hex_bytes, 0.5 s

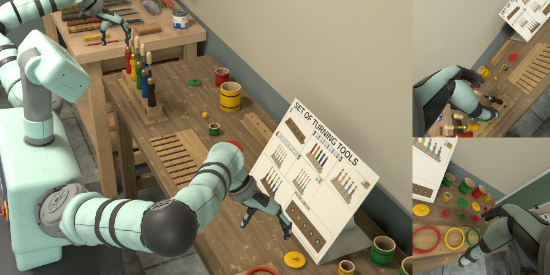R 131 881 877, 0 100 0, 96 0 -27, 81, tips 13 -10 103, 18 89 104, 3 90 105. L -296 768 1616, 0 100 0, -96 0 -29, 59, tips 12 -3 105, 20 -75 105, 5 -75 106. Base. Camera 1146, 0 58 81, 100 0 0

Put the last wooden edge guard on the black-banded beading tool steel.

done
